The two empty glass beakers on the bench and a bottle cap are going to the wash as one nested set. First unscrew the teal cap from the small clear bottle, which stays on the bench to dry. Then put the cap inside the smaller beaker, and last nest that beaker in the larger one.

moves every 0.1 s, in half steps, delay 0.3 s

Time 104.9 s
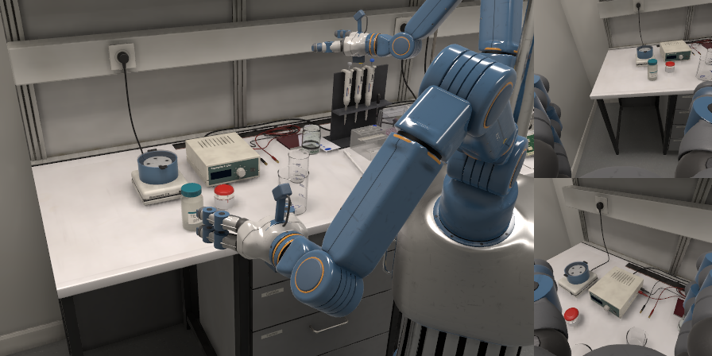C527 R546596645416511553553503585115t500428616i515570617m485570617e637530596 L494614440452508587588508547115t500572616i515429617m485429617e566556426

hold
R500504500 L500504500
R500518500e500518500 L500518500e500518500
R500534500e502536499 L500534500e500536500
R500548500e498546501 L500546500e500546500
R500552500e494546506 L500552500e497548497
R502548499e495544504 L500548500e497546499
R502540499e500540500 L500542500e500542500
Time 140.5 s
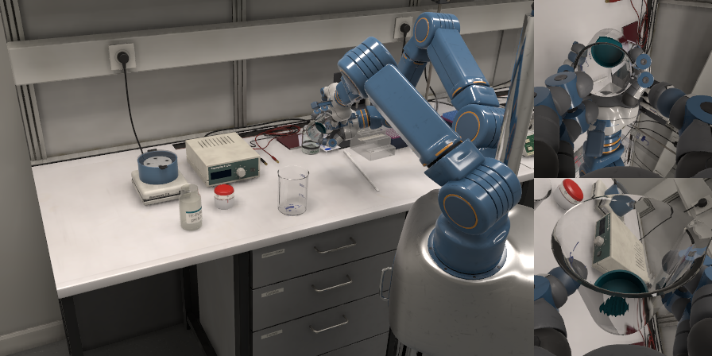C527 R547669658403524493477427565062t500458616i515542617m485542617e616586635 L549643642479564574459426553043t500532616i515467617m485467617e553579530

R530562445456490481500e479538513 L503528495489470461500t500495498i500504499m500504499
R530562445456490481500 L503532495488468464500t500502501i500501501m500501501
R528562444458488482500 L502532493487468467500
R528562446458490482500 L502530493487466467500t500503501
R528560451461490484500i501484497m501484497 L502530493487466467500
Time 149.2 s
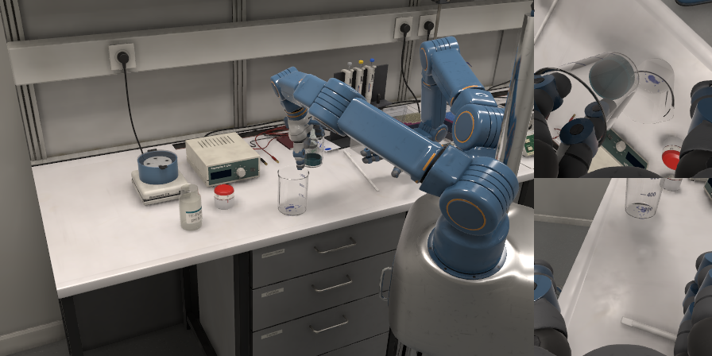C527 R594692650419534453450500586115t500428616i515570618m485571618e624604644 L528662616529592527469535412081t500570616i515448617m483484621e537601529

hold
hold
hold
L501512502503500501500
L501526504506500500500
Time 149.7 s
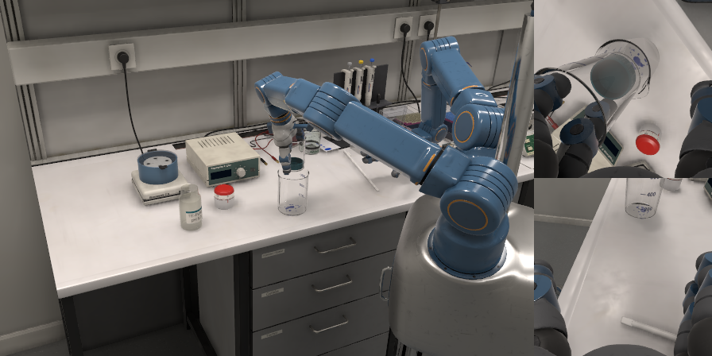C527 R594692650419534453450500586115t500428616i515570618m485571618e624604644 L520664614527592529477535409081t500570616i515448617m483484621e536602528

L503536501
L502540499
L502552499
L500560500
L500566500
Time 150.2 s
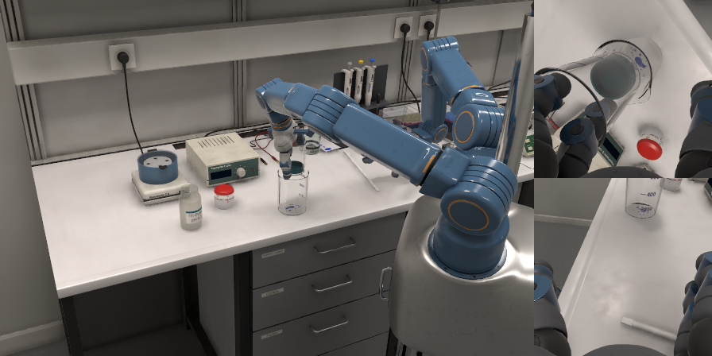C527 R593692650419534453450500586115t500428616i515570618m485571618e624604644 L520670614526591531477538410081t500570616i515448617m483484621e535605527

L500570500
L502572499
L502566499
L500550500
L499532498
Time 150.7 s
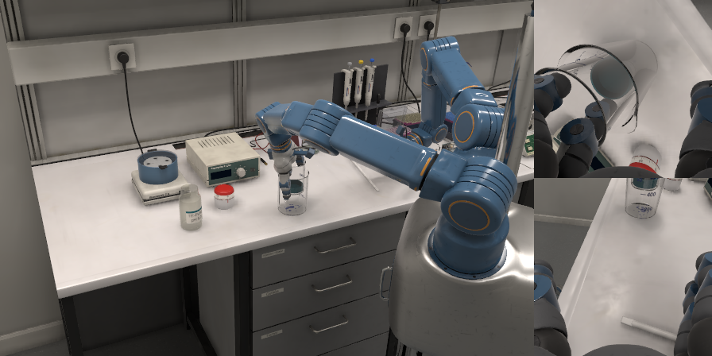C527 R593692650419534453450500586115t500428616i515570618m485571618e624604644 L520688614527591531477537410081t500570616i515448617m483484621e534616530

L499520498
L502514499
L502506499
hold
hold
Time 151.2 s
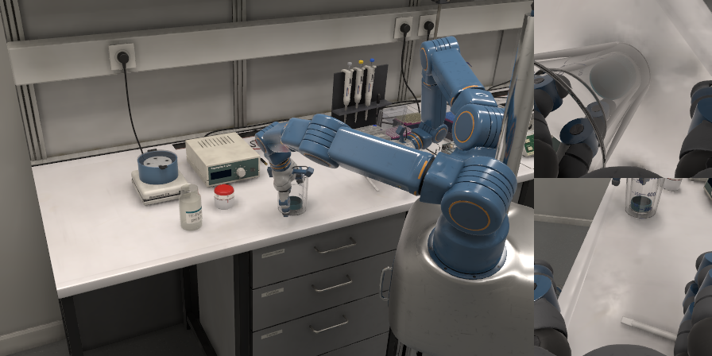C527 R594692650419534453450500586115t500428616i515570618m485571618e624604644 L520699614527591531477537410081t500570616i515448617m483484621e534621531

Lt500502500i501509501m500496501
L500502500i501512501m500493501
Lm502493501
Lm502493501
Li500504500m501493500
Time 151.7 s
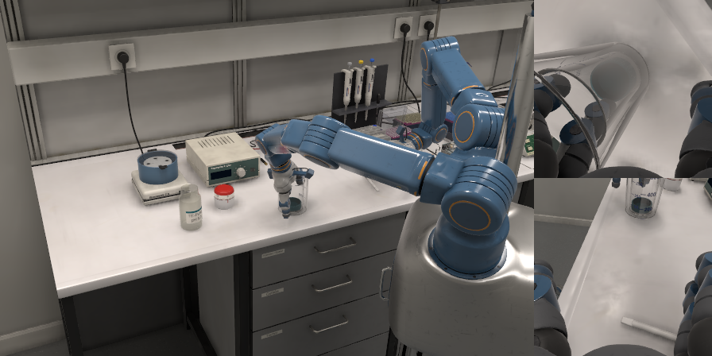C527 R594692650419534453450500586115t500428616i515570618m485571618e624604644 L520699614526591532477538410082t500570616i515448617m483484621e534621531

Lm500493500
Lm500493500
Li500501500m500494499
hold
Lm500498499
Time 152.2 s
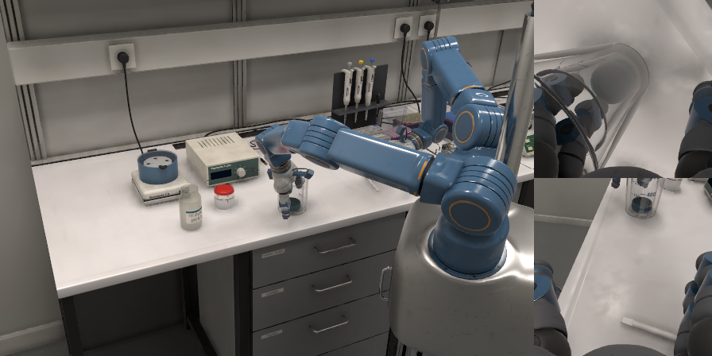C527 R594692650419534453450500586115t500428616i515570618m485571618e624604644 L520699614526591531477538410082t500572616i515459617m485474622e534622531

Lm500501498
Lm500502498
L500496500m500503498
L500486500m500503498
L502472499m500502498
L502452499
L502438499
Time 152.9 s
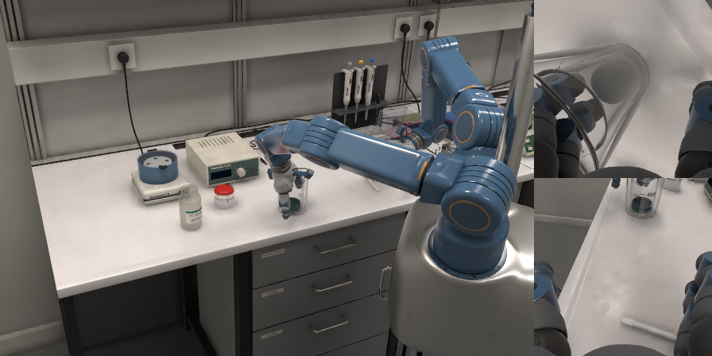C527 R594692650419534453450500586115t500428616i515570618m485571618e624604644 L520699614526591531477538410083t500572616i515460617m485472619e534621531

L500430500
L500434500
L500448500
L502466499
L502484499
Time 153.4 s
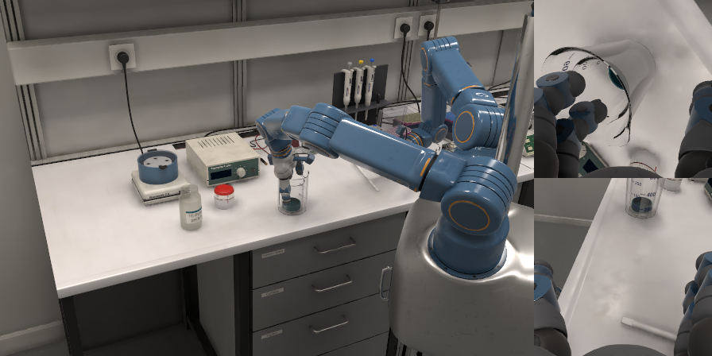C527 R594692650419534453450500586115t500428616i515570618m485571618e624604644 L520684614526591531477538410082t500572616i515460617m485474617e534611529

hold
hold
L506490492t500496501i500486500m500485501
L512476479t500490501i500480500m500470501
L520458466t500496500i500479500m500466501
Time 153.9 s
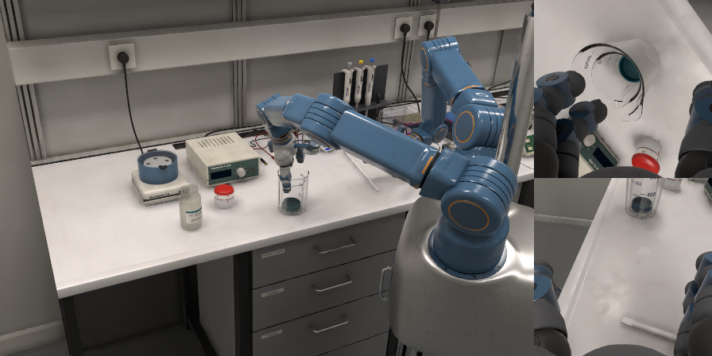C527 R594692650419534453450500586115t500428616i515570618m485571618e624604644 L520678614526591531477538410082t500572616i515460617m485474617e534608528

L527448455t500503499i500480500m500467499e490440444
L529444450t500507499e493440441
L528446452500500500500
L522458465i500495499m500493498
L516472478
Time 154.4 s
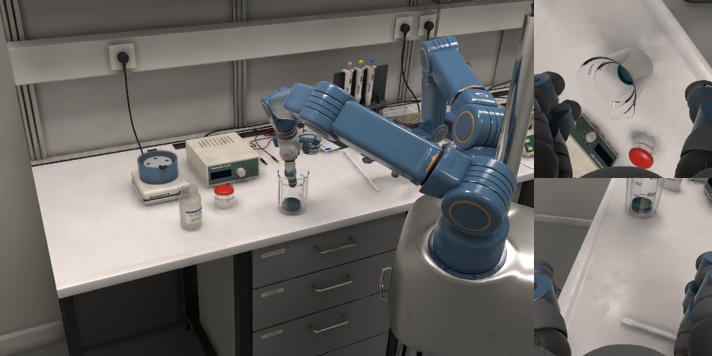C527 R594692650419534453450500586115t500428616i515570618m485571618e624604644 L525669606526591532477538410107t500568616i515436618m485440620e532595517

L507486489
hold
hold
L502500499
hold
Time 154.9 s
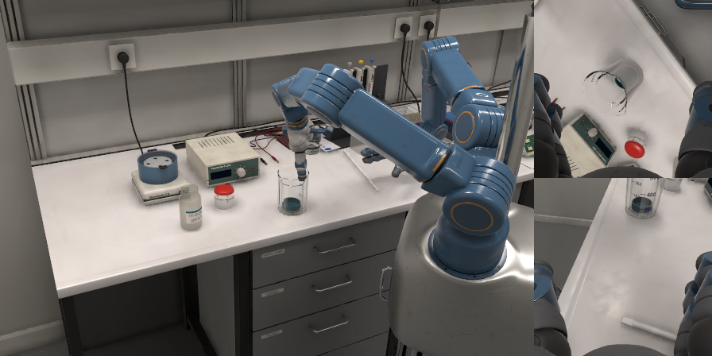C527 R594692650419534453450500586115t500428616i515570618m485571618e624604644 L529660599526591532477538410115t500572616i515429617m485430617e533588511

hold
hold
hold
hold
hold
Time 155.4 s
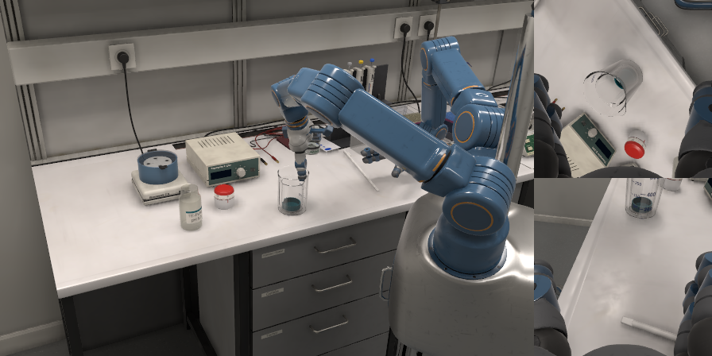C527 R594692650419534453450500586115t500428616i515570618m485571618e624604644 L529660599526591532477538410115t500572616i515429617m485430617e533588511

hold
hold
hold
hold
hold
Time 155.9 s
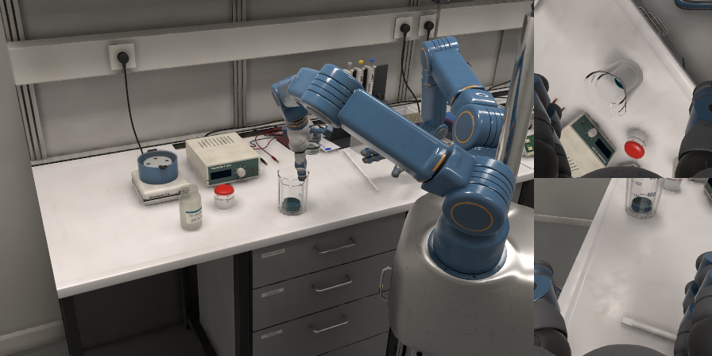C527 R594692650419534453450500586115t500428616i515570618m485571618e624604644 L529660599526591532477538410115t500572616i515429617m485430617e533588511

done
